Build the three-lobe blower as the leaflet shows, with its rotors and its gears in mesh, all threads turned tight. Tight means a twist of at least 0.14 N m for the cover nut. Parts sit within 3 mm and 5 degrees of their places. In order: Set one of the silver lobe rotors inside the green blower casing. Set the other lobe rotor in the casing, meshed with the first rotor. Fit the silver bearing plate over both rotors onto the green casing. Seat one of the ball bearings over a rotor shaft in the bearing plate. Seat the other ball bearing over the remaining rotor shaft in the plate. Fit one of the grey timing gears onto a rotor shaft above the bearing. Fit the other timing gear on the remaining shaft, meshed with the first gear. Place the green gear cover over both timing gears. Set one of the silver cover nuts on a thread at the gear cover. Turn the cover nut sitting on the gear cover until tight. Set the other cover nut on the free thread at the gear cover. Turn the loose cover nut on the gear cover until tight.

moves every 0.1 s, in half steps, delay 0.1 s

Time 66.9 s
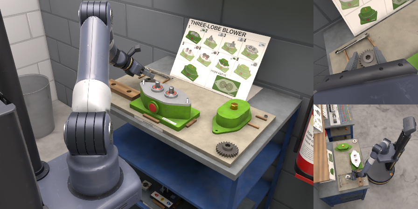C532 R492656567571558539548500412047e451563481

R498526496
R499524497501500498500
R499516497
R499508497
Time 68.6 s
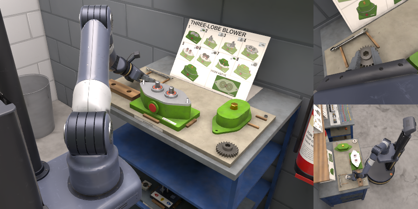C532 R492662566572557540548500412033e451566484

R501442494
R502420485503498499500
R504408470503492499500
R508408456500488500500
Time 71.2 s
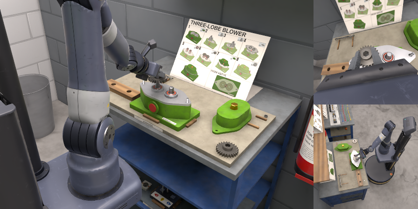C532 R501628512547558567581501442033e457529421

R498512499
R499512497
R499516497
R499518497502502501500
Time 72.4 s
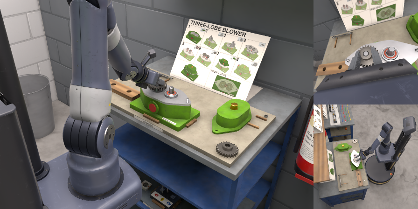C532 R501636512548558566581501441033e459530429

hold
R500500500500500500511
hold
hold
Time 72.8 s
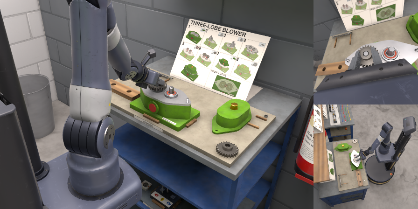C532 R501636513548558566581501441033e459531429

hold
hold
hold
R499486497
R502470497
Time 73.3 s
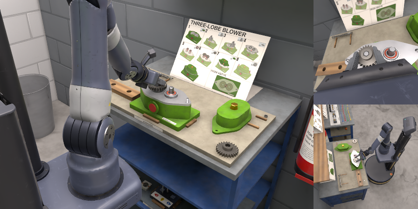C532 R501636513548558566581501441044e459530428

R509448489500502500500
R517434480500506500504
R536448456499516502500
R558478434499526502500
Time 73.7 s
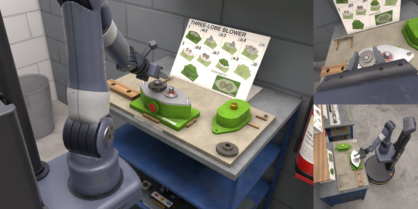C532 R503624510550558565578501438048e455528415

R569510423497532501500
R571530419496536502500
R570538421498536503500
R569542420497536501500
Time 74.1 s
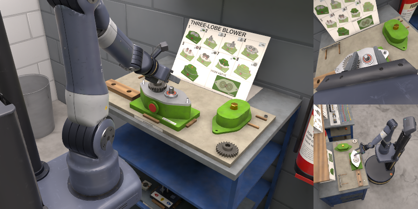C532 R516626495561560552564501423048e455528413

R570542418497536501500
R570542418499536502500
R570540418499536502500
R567540419496536502500
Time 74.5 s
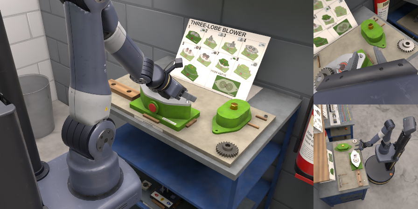C532 R532636476572561532539501408048e462529421

R567540419498536503500
R567542419499536502500
R568542417499536502500
R565540422499534502500
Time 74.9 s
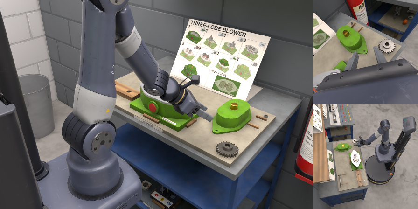C532 R545643461576563514517501401048e471531425

R559538428499532502500
R550536439499526502500
R531534460499516502500
R512528484
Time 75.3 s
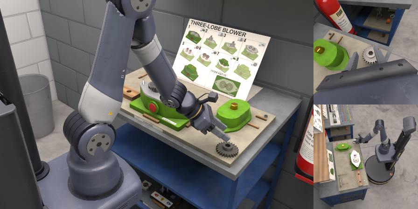C532 R558653444576565494492500400048e486537430

R502516497500502500500
hold
hold
hold
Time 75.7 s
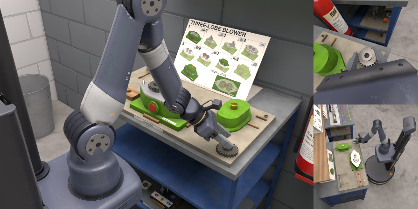C532 R559656443576565493491500400048e489538431

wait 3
R500504500499502497500
R502510501500502496500
R502518501
R502520501499500497500
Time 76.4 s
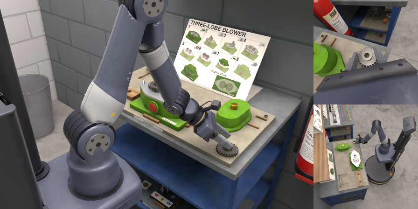C532 R559657443577563492490500400048e491540434

R500518500
R500514500
R498508499
hold
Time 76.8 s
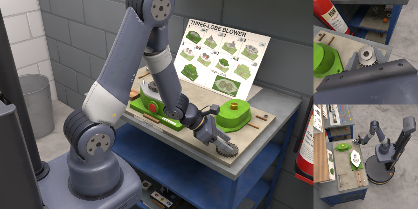C532 R560661444578562492490500400048e494542436

hold
R501498498500500500460
R501498498500500500460
R500500500500500500460
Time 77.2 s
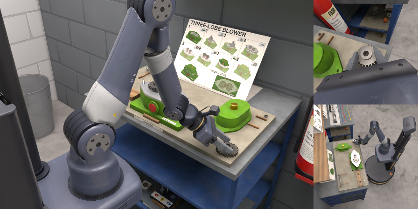C532 R560661444578562492490500400038e494542436

R498500499500500500466
hold
hold
R498486499
R495472504
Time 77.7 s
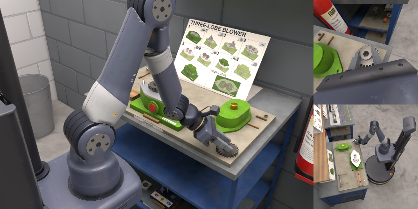C532 R559661443578563492490500401033e494542435

R481454524500496500500
R462442545500488500500
R447438562500484500500
R442440570500482500500
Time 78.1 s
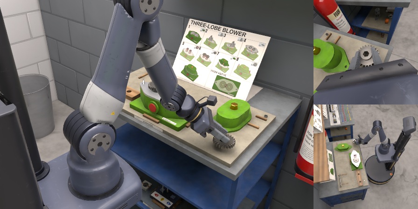C532 R554651450577563496496499400033e480535431

R440442574502480501500
R439440575502478501500
R439440575500478500500
R442442575500478500500
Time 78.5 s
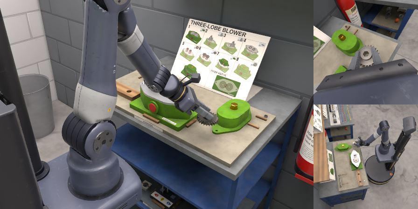C532 R543640465577564506508500400033e468531426

R442440575500478500500
R439440575500478500500
R439440575502480501500
R440444574502480501500
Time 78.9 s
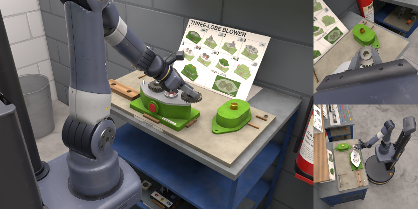C532 R528626483574564520526499403033e457528417

R441456572500480500500
R446474568500482500500
R461510549500486500500
R479540527500492500500
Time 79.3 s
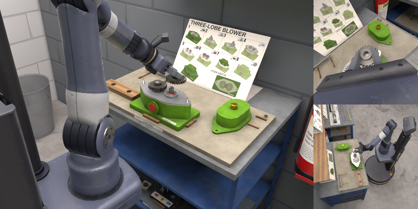C532 R517619497571564529538500407033e455528416

R494546510
R498534503
R501516498
hold
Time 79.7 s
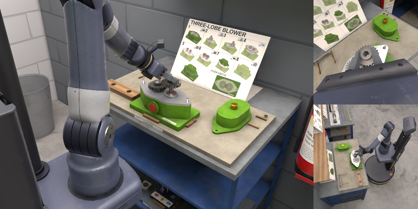C532 R514628501570565531541499409033e457529425

hold
hold
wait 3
R501502498504498498500
R501506498
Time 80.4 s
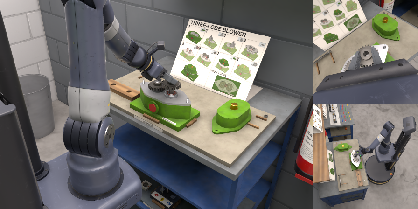C532 R514628500570564531541500409033e458529425

R501510498
R501512498499500497500
R501514498
R498514499
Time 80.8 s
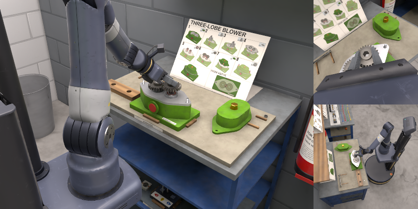C532 R514631500571563532542500409033e458530427

R499514497
R499512497502500501500
R501510498
R500508500
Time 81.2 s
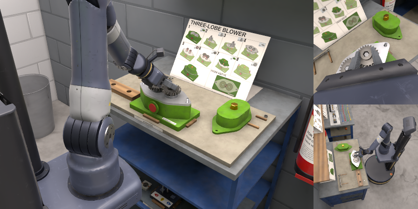C532 R514634500571563532541500409033e459531430

R498504499
R498500499
hold
hold
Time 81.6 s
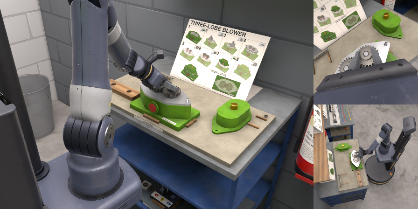C532 R514636500571563532541500409033e459531431

R500498500500500500511
hold
R499500497
hold
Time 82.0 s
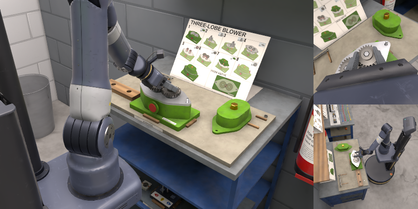C532 R514636501571563532541500409044e459531432

hold
hold
R501488498
R504476498500502500497
R520474493500510500500
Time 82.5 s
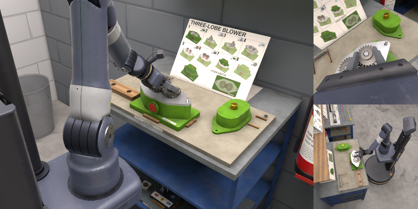C532 R514634501571563532541500409043e459530429

R538480490500522500500
R551492489500530500500
R558504488501534498500
R564508487501536498500
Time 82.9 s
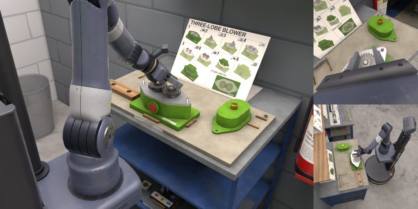C532 R523631499575563520525500403041e461532434

R564508487501536498500
R559510486501534498500
R561510487498536499500
R562508486498536499500
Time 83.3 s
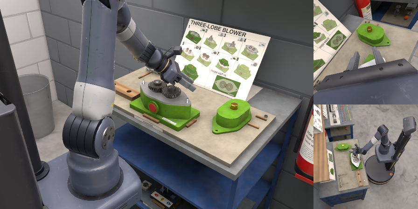C532 R536634496579562499499500400041e468536444

R562510486499536497500
R564510487501536498500
R564510487501534498500
R562508486499534497500
